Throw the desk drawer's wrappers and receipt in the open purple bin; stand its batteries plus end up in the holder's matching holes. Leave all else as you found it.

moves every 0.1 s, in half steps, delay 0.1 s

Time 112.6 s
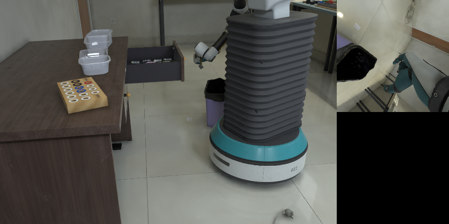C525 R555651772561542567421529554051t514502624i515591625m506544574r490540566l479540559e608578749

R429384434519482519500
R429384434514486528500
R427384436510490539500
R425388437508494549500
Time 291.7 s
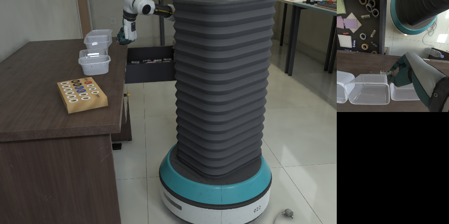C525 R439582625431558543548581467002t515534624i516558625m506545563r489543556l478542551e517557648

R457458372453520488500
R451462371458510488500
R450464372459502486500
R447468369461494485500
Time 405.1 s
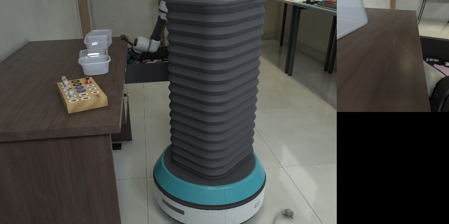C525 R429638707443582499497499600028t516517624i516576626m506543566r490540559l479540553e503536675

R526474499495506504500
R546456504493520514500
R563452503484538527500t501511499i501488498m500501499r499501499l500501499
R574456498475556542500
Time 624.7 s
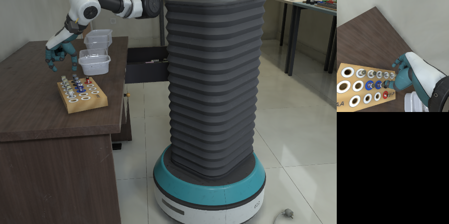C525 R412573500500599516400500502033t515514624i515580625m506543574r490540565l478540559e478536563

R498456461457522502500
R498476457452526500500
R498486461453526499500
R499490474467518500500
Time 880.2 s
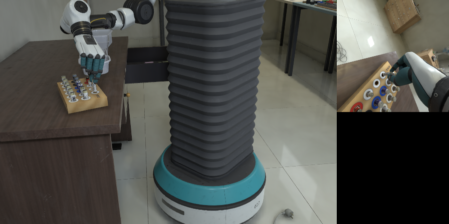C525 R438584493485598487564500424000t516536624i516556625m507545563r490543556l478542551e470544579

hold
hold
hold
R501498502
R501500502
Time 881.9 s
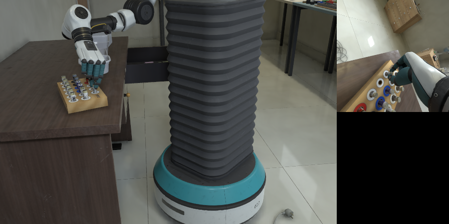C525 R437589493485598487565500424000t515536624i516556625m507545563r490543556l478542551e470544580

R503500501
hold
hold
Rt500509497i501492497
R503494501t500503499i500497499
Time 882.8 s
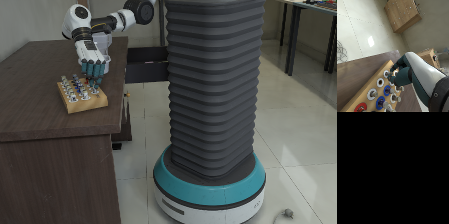C525 R437588493485598487564500424004t515533624i516559625m507545563r490543556l478542551e470544580

R502462499i499503500m500500502r500499502l500499501
R502464499m500499507r500498506l501498505
R503476501i500502500m500499505r500499505l500498504
Rm500497505r500499503l500500504
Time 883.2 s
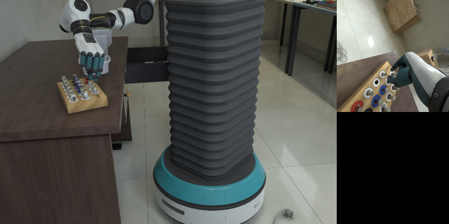C525 R437582493484598486564500424006t515532624i515562625m507544568r490541561l478540554e470544580

Rm500498504r500500502l500499504
Rr500500502l501499504
Rm500500502r500500502
R502492499m500501502r500500502
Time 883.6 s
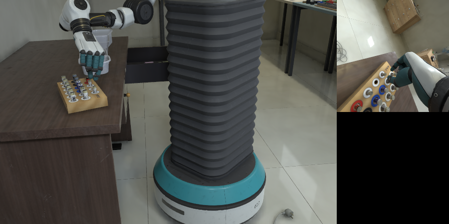C525 R437582493485598487564500424005t515532624i516562625m507542572r490541563l479539559e470544580

R502478499r500500502l500500501e500480500
R502458499499500503500e500460500
R502442499m499501501r500499501e501444502
R504438500r500499501e500442500
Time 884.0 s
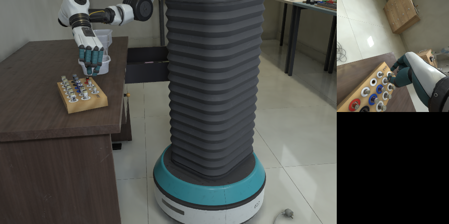C525 R437575493483598486564500424006t515532624i516562625m507543573r490541565l478539560e470538580

R504446500e500444500
R504450500e498446501
R503454501e498446501
R503460501e500448500
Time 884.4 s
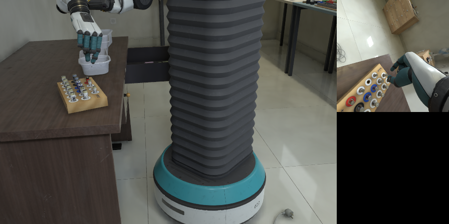C525 R437564493484598486564500424006t515532624i516562625m506543574r490540566l478539560e470527580

R503474501e500458500
hold
R504498500500500500500
hold
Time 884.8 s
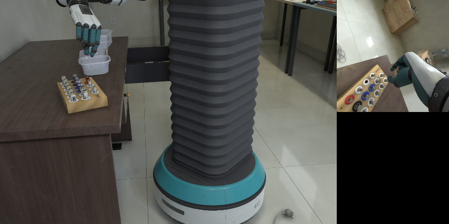C525 R437563493484598486564500424006t515532624i516562625m506543574r490540566l478539560e470522580

R502496499
R502494499500500500500
Ri500501500
Rt514505500i499511501m500500505r500500501
Rt538522492i500541498m499511532r499500517l500499504
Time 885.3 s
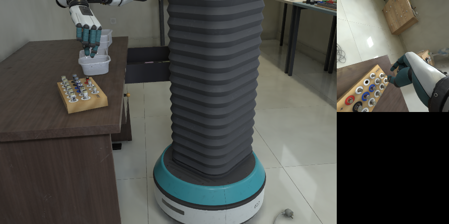C525 R437562493484598486564500424007t518533624i516565626m506543575r490540566l478539560e470522580

Rt548539477i504563485m497554551r496527549l497508529
Rt534551462i510562474m498597528r493579546l487543544
Rt503552457i509537476m500595492r493597513l480574525
Rt490534472i507517485r496573482l484569498
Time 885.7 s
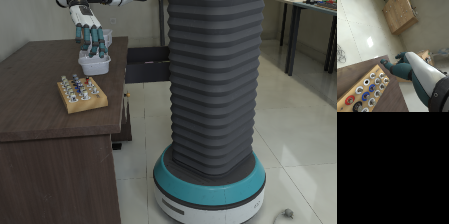C525 R437562493484598486564500424034t568587588i523637604m503635618r483612619l464580606e470522580

Rt493514487i503504496m501511492r500522489l493533488
Rt497502498i502496504m500494505r501503498l499509493
Rt496493510i502487512m500449521r502477513l500495503
Rt489485516i502477517m501404498r504425508l508459512
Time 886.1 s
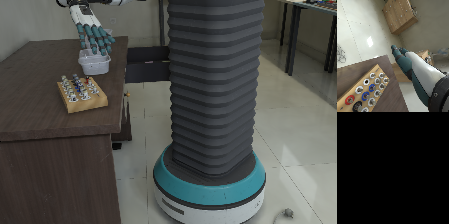C525 R437562493484598486564500424024t559601576i527638603m504643612r483636607l459615593e470522580

Rt479480516i502480513m501407456r506404469l517426490
Rt480484512m500447442r506432444l516435459
Rt486493503i500492504r503477452l515471452
Rt494497501i500494503m500499489l505496475
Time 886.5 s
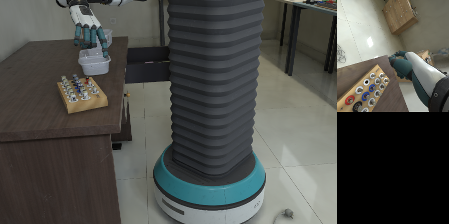C525 R437562493484598486564500424000t536581595i529616618m505539574r490536573l477537571e470522580

Rt498498499m500500494r500500493l501500494
R504498505i500498501m500501495r500501495l500501497
R506506524498494496500m500501496l500501497
R511518550496488491500l500500498
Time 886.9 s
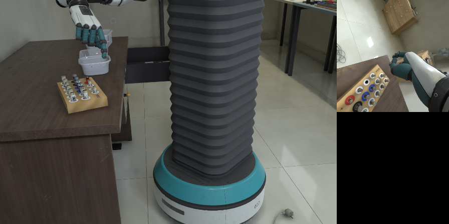C525 R438563494485598486565499424000t533578595i529610621m505540564r491537559l478538555e470523581

R515532583494480487500l500500499
R521540609493474484500
R524546627491472484500
R528546635489470485500
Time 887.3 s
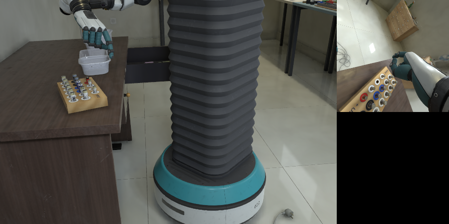C525 R441569510495598481574490434000t533578595i529610621m505540564r491537559l478538554e470529596

R528546636488472488500
R529544638487472491500
R531542637488474492500
R531540637489474494500
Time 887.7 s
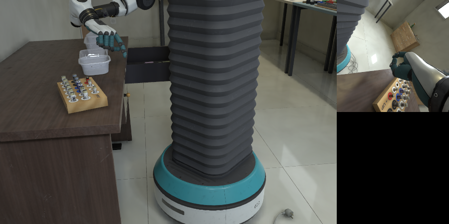C525 R446579537507596472584479450000t533578595i529610621m505540564r491537559l478538554e473533618

R532540639489476496500
R532538639490478498500
R533536641491480500500
R535534640494480501500
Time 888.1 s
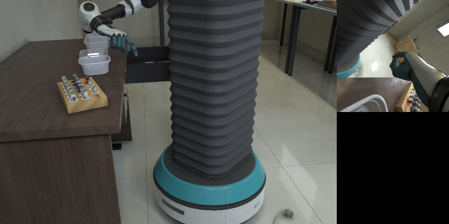C525 R453586564514593467590474466000t533578595i529610621m505540564r491537559l478538554e476531639

R535532640495480502500
R536530638496480502500
R536530638496482502500
R535530636497484503500
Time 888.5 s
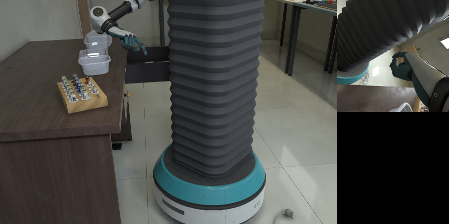C525 R459593591517592465594474479000t533578595i529610621m505540564r491537559l478538554e480524658

R538530639499488503500
R540530638500492504500
R541530635
R542532637502500504500
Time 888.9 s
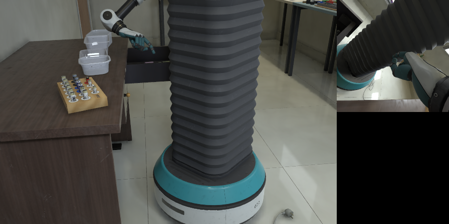C525 R467599618518592465596476486000t533578595i529610621m505540564r491537559l478538554e483513673

R543532634503504507500
R545532635505510511500
R545532633509518516500
R544534627511526519500
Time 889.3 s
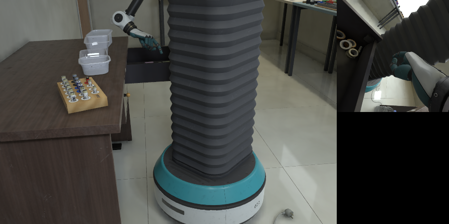C525 R475606645511593466597482482000t533578595i529610621m505540564r491537559l478538554e489503683

R544540616518542525500
R544544603524560529500
R537542578528578527500
R531536554526590523500
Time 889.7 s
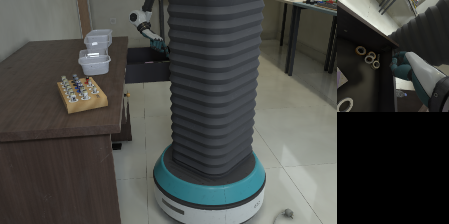C525 R483616670483597482583504445000t533578595i529610621m505540564r491537559l478538554e502498689

R522528530522594514500
R519520513517592508500
R512514503511580504500
R510510498507566501500
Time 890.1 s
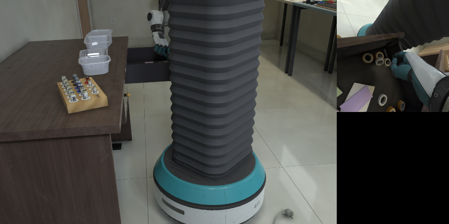C525 R486620676473596505543517411000t533578595i529610621m505540564r491537559l478538554e517497689

R506506495502550499500
R505504496502534499500
R503500497500518500500
hold
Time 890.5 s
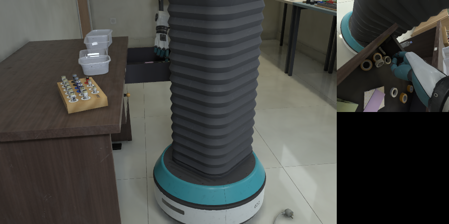C525 R488622676477596515514519403000t533578595i529610621m505540564r491537559l478538554e522498688

hold
hold
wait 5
R499498494
hold
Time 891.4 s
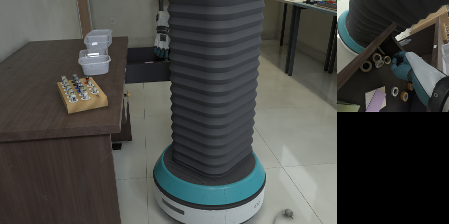C525 R488622676477596515513518403000t533578595i529610621m505540564r491537559l478538554e522498688

hold
R499496498
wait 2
R516502502
R532508503
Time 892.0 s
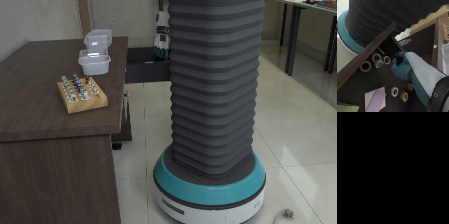C525 R487622676477596515513518403000t533578595i529610621m505540564r491537559l478538554e522499688

R545520506
R540528506
R530538504
R520540500
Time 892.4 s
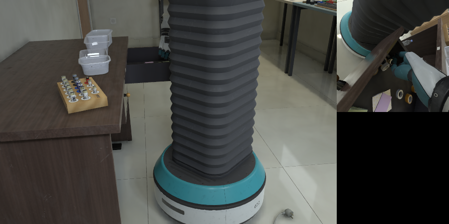C525 R496628678476596515513518403000t533578595i529610621m505540564r491537559l478538554e527504683

R508536499
R503526497
R501516493
R502506490
